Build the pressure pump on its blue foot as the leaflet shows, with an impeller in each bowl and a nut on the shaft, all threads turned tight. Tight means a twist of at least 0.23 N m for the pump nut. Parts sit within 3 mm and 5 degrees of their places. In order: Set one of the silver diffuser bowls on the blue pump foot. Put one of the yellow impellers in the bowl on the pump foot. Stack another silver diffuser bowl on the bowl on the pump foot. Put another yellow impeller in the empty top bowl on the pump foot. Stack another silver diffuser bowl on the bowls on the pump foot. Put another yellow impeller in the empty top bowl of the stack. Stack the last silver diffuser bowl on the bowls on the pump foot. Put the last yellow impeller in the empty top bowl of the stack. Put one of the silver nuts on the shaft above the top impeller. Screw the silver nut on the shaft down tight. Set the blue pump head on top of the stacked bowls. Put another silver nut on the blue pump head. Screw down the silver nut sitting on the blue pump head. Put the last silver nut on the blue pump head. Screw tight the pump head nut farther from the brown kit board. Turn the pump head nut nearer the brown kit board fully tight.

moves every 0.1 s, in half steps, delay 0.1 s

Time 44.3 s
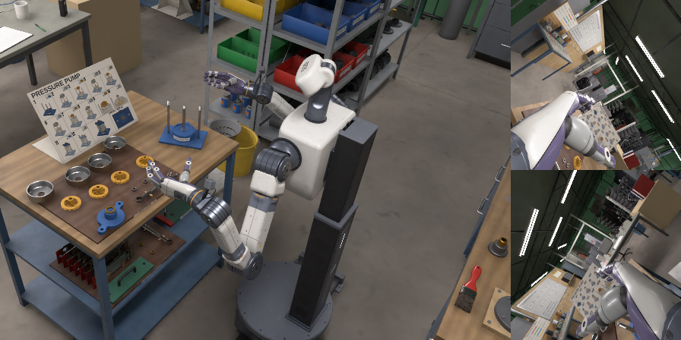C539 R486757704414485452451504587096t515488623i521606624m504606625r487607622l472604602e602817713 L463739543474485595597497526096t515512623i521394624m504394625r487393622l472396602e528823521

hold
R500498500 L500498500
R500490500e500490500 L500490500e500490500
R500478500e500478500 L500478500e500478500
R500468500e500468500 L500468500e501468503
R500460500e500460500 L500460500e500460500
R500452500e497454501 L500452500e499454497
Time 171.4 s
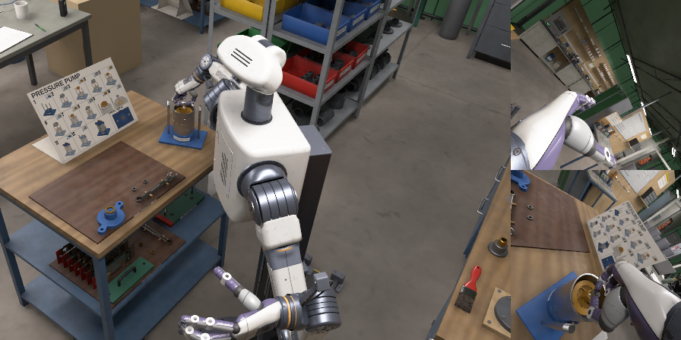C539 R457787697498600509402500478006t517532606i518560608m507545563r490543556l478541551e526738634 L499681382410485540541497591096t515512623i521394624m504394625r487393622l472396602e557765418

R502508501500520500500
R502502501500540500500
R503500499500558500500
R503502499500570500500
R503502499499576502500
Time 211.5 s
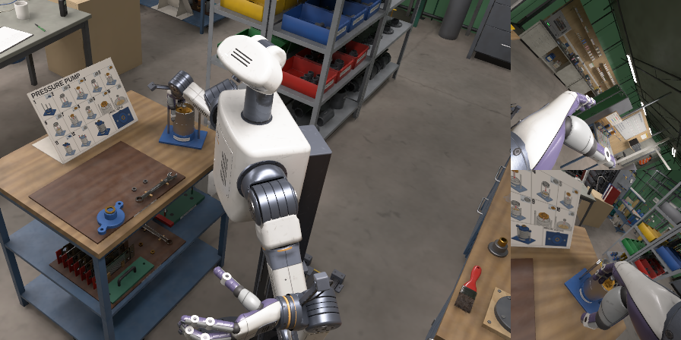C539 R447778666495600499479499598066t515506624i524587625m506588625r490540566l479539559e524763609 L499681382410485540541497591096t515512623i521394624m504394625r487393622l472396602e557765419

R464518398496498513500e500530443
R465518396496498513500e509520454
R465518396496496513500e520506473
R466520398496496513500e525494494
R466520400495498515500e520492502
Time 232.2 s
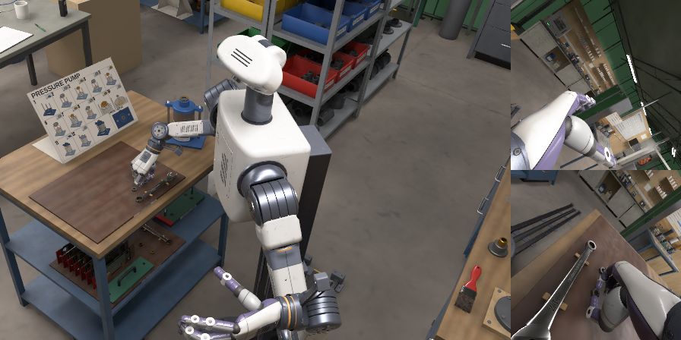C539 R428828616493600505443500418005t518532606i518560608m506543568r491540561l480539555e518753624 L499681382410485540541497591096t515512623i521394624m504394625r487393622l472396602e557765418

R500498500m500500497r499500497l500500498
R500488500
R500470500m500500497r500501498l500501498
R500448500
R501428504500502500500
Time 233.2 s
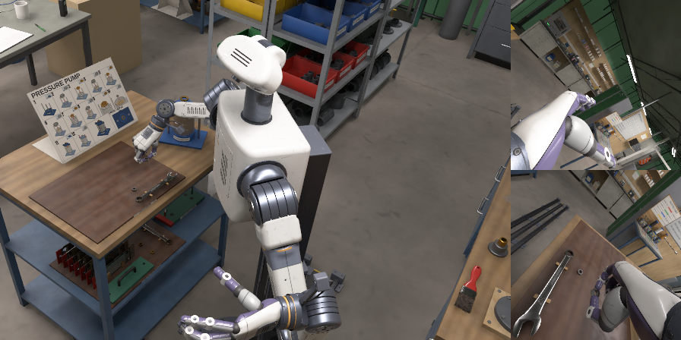C539 R429802624493600507430500429005t518532606i519560608m506544563r490541556l478541551e526744629 L499681382410485540541497591096t515512623i521394624m504394625r487393622l472396602e557765418

R511422582500554500500
R510424583500554500500
R510424583500554500500e515508486
R512428584500552500500e504514487
R512436590501554498500e499506496
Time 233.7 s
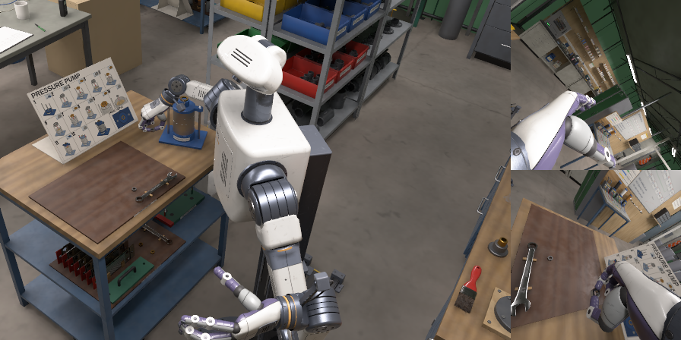C539 R433782645497600508405499469005t518532606i519560608m506545563r490543556l478542551e533741628 L499681382410485540541497591096t515512623i521394624m504394625r487393622l472396602e557765418

R514452597501556498500e497492508
R513470606500556500500
R515486613502556501500
R513498612503554499500
R513504612503552499500
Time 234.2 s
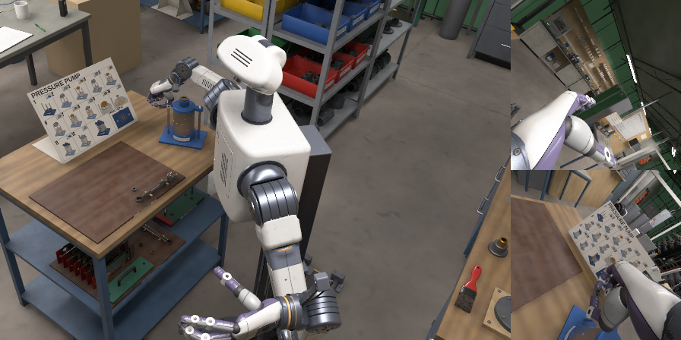C539 R437773672501600508402500518005t518532606i519560608m506545563r490543556l478542551e532741629 L499681382410485540541497591096t515512623i521394624m504394625r487393622l472396602e557765418

R515510608502550501500
R514516604502546501500
R512526586503536499500
R506536557503518499500
R505536529
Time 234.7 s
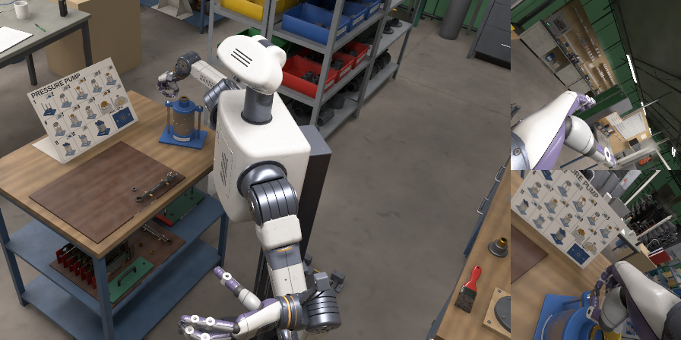C539 R441777697505600507416500554005t518532606i519560608m506545563r490543556l478542551e525740632 L499681382410485540541497591096t515512623i521394624m504394625r487393622l472396602e557765418

R501520511
hold
hold
hold
R498510499
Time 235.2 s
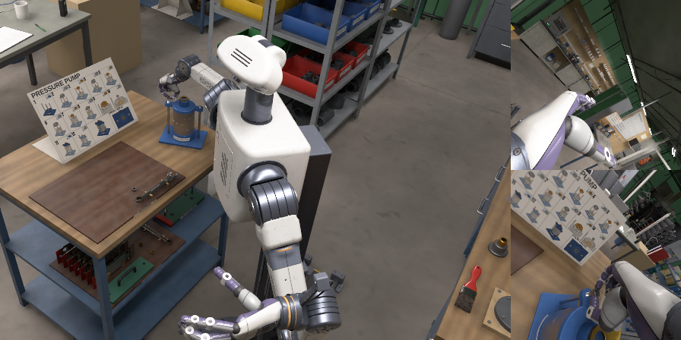C539 R441781699505600508416500554005t518532606i519560608m506545563r490543556l478542551e523741632 L499681382410485540541497591096t515512623i521394624m504394625r487393622l472396602e557765418

R498518499
R498518499
R500512500
R500510500
R500510500500504500500
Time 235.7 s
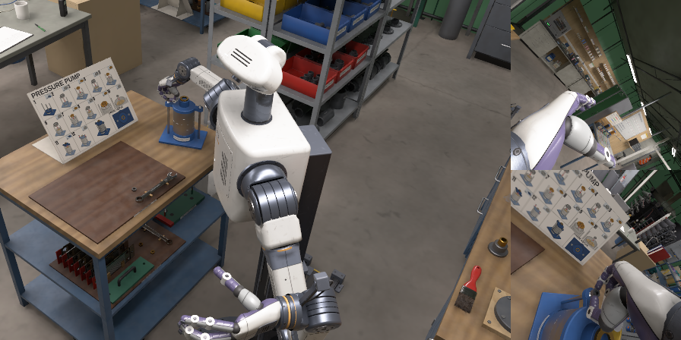C539 R441784699505600508416500554005t518532606i519560608m506545563r490543556l478542551e523742632 L499681382410485540541497591096t515512623i521394624m504394625r487393622l472396602e557765418

R500506500500520500500
R501502498500540500500
R501504498500558500500
R501504498500572500500
R501502498500576500500
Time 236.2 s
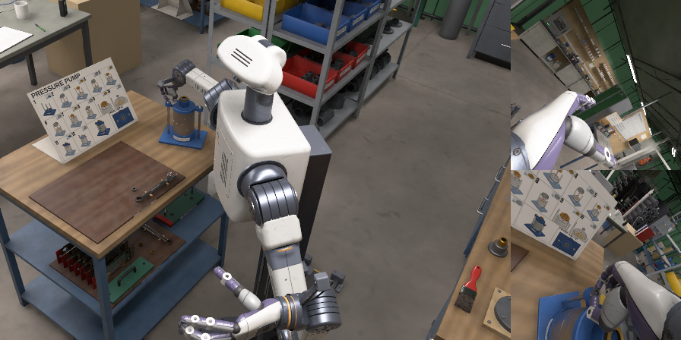C539 R441785699507600506436500577005t518533606i519561607m506545563r490543556l478542551e521745630 L499681382410485540541497591096t515512623i521394624m504394625r487393622l472396602e557765418

R501502498500578500500
R501502498500578500500e444514498
R501502498500578500500
R501502498498578499500
R501502498498580499500
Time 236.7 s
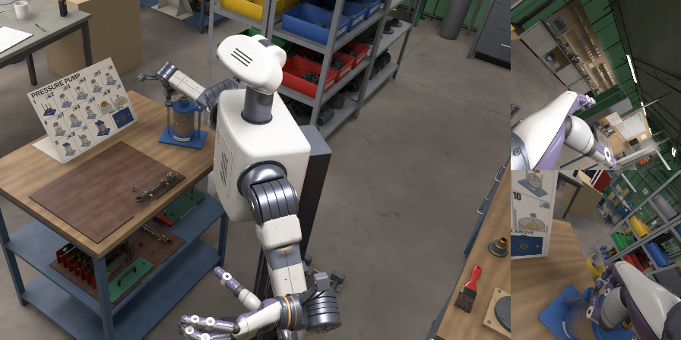C539 R442785698508600501499500600005t518533606i519561607m506545563r490543556l478542551e509751628 L499681382410485540541497591096t515512623i521394624m504394625r487393622l472396602e557765419

R501502498499580497500
R499502497501578498500
R499502497501576498500e422482506
R501502498500576500500
R500502500498568499500
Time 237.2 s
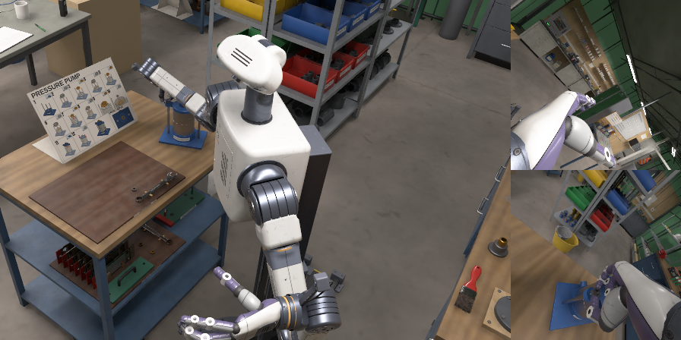C539 R441785697506600495563500578005t518533606i519561607m506545563r490543556l478542551e489750628 L499681382410484540541497591096t515512623i521394624m504394625r487393622l472396602e557765419

R500500500498554499500
R500496500500530500500
R500492500500512500500
hold
hold
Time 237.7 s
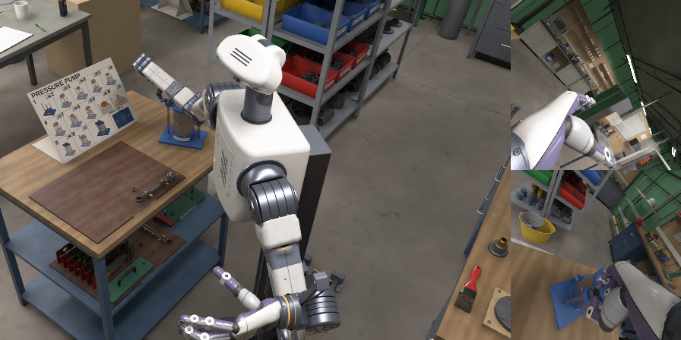C539 R441785697505600492585500553005t518533606i519560608m506545563r490543556l478542551e477745629 L499681382410485540541497591096t515512623i521394624m504394625r487393622l472396602e557765419

hold
hold
hold
R500504500t500501500i500497499
R500508500t501500500i500500501
R500510500t500498500i500502500
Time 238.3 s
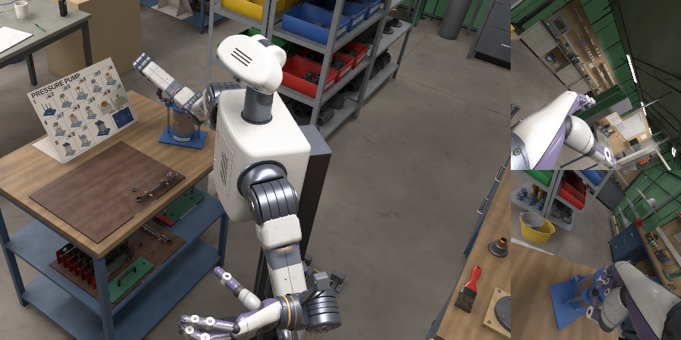C539 R441784697504600493585500553005t518532606i518560608m506545563r490543556l478542551e477745630 L499681382410485540541497591096t515512623i521394624m504394625r487393622l472396602e557765419

R500510500500498500500t500495500i500505500
R500508500500482500500t500494501
R501502503500462500500t500497500i500504500m500500501
R502500501500442500500i499502500m500499505r500499502l500499501
R502498501500432500500m500498507r500498506l501498505e573520501
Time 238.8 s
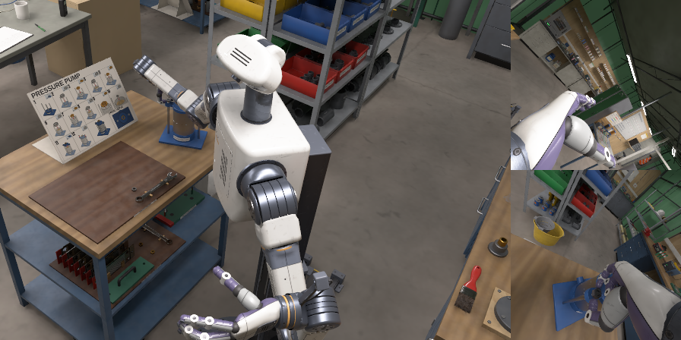C539 R441786698506600494574500568013t518527607i518566608m506545563r490543556l478542551e481747629 L498681382410485540541497591096t515512623i521394624m504394625r487393622l472396602e557765419

R502500501500428500500t499500500m500498508r500498505l500498504
R499500502500428500500m500500506r500498504l501499506
R500502500500436500500m500500504r500499505
R499500502500448500500l501500504
R500500500500470500500r500501503l500500502
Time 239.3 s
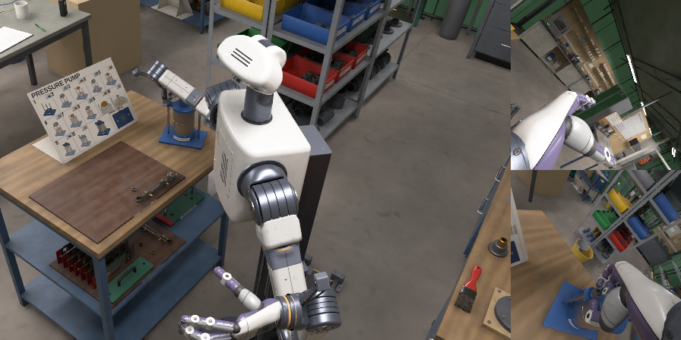C539 R441786698509600498522500598013t517527606i517566608m506543573r490540563l479540558e499751628 L499681382410485540541497591096t515512623i521394624m504394625r487393622l472396602e557765419

Rm500500501r500500502
R500500500r500500501
hold
hold
R487500502
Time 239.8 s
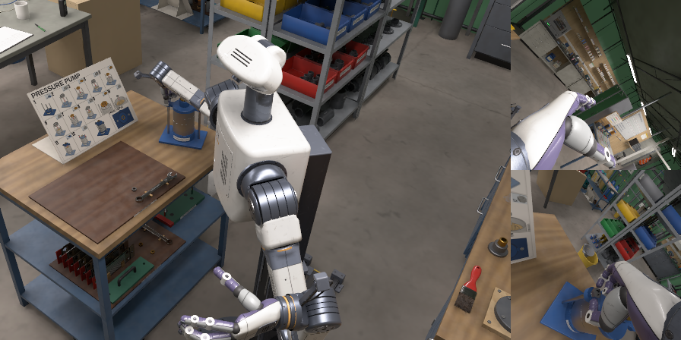C539 R441785698509600499514500599013t517527606i517566608m506543574r490540566l478539559e502752628 L499681382410485540541497591096t515512623i521394624m504394625r487393622l472396602e557765419

R477500501499500502500
R478500484
R489500469
R504500480e511504497
R516500501
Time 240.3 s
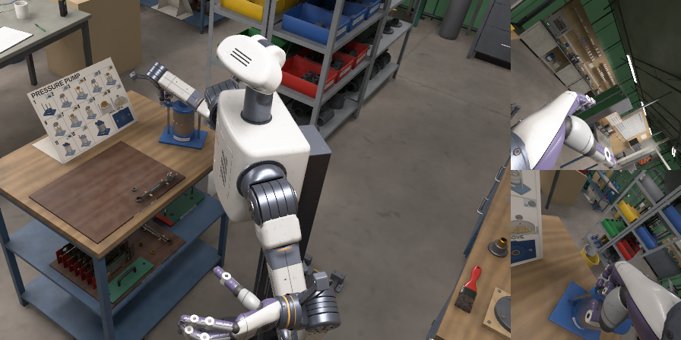C539 R438785695508600499513500599013t517527606i517567608m506543574r490540566l478539559e500752627 L498681382410485540541497591096t515512623i521394624m504394625r487393622l472396602e557765419

R525500508
R533500502
R532500487
R525500483
R517500518i500496499
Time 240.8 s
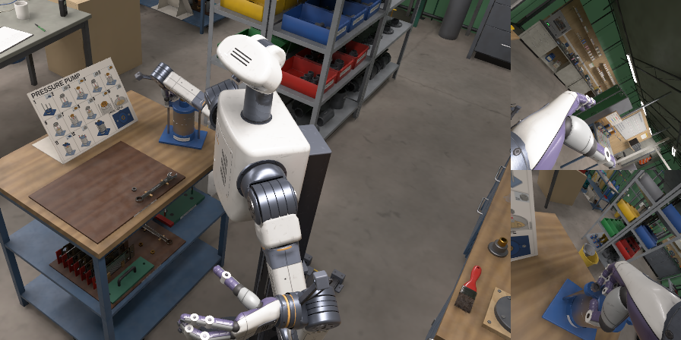C539 R443786695508600499513500599014t517527606i517569609m506543574r490540566l478539559e505753627 L499681382410485540541498591096t515512623i521394624m504394625r487393622l472396602e557765418

R508500558
R497502547
R485502512i500501500
R477500494i500501500
R471498499t504502500
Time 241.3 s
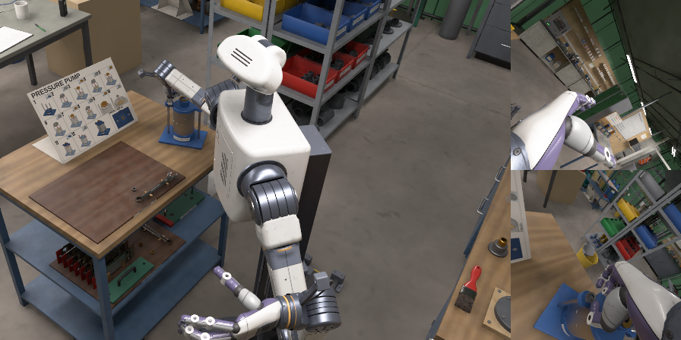C539 R444786701508600498514501599013t514526607i517566608m506543574r490540566l478539559e503751629 L499681382410484540541498591096t515512623i521394624m504394625r487393622l472396602e557765418

R471500511t505501499
R472502516t506502499
R477502486t506504498e496498501
R489504450t503504498
R506502456t500501499
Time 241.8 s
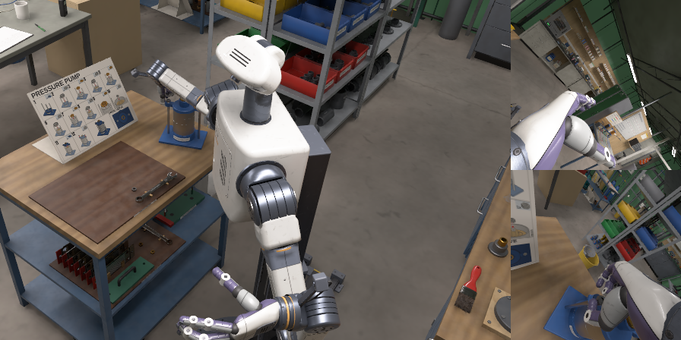C539 R438786699508600499513500599013t519527606i517567608m506543574r490540566l478539559e499750629 L498681382410485540541497591096t515512623i521394624m504394625r487393622l472396602e557765418

R517496487t498500500
R524496504
R530500499t498499501
R527500488t499499500i500496498
R521500486
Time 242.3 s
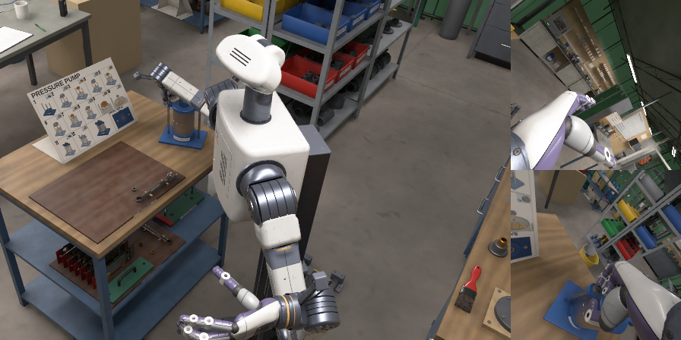C539 R442786696508600499513500599014t518528606i517570609m506543574r490540566l478539559e504752627 L498681382410485540541497591096t515512623i521394624m504394625r487393622l472396602e557765419

R515500520i500495498
R509498556i500496499
R498500546i500499500
R485502512i500501501
R476500496
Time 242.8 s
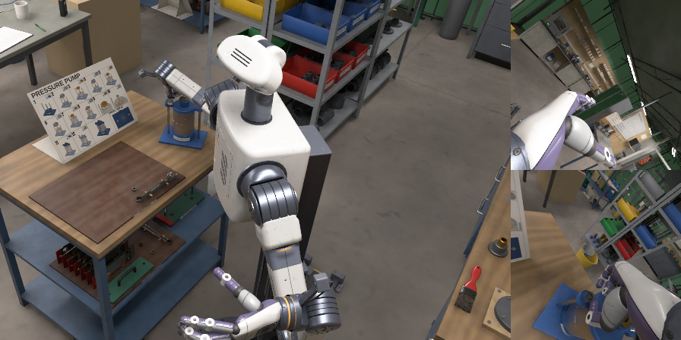C539 R445786701508600498514501599013t515526606i518565607m506543574r490540566l478539559e504751629 L499681382410485540541497591096t515512623i521394624m504394625r487393622l472396602e557765419

R470498501t504501500
R470500513t505501500
R472502516t506502499
R479504487
R489504450t502504498e513514487
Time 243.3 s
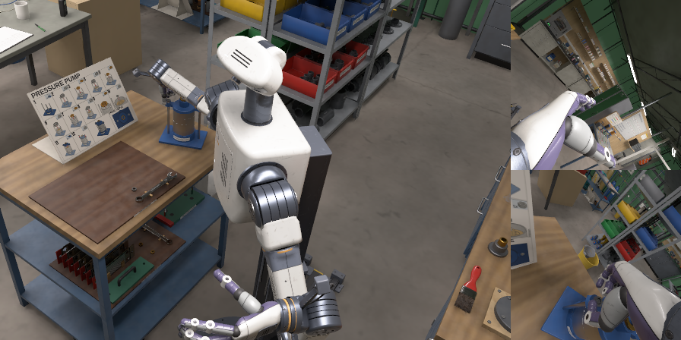C539 R439785701508600499513500599014t519526607i518566608m506543574r490540566l478539559e499750629 L498682381410485540541497591096t515512623i521394624m504394625r487393622l472396602e557765419

R504500455t500501499
R515494486t499500500
R523498501t498499501
R530502499
R529502489t499500500
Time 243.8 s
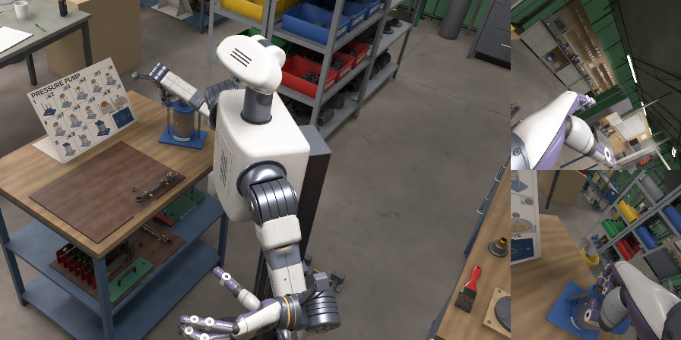C539 R440786696508600499513500599014t518528607i518570609m506543574r490540566l478539559e503752628 L498681382410485540541497591096t515512623i521394624m504394625r487393622l472396602e557765419

R524500485i499496498
R517500518i500495498
R509500556
R498502546
R485502512i500501501
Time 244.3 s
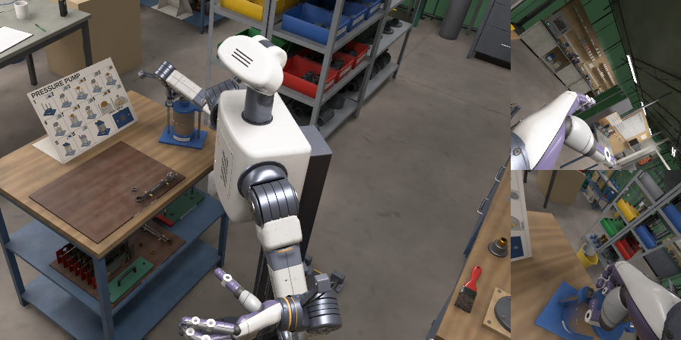C539 R445786701508600498514501599013t517526607i518565607m506543574r490540566l478539559e505751628 L499681381410484540541497591096t515512623i521394624m504394625r487393622l472396602e557765419

R478500497
R472498501
R470500513t505501499
R471500518t506502499
R475502487t507504498
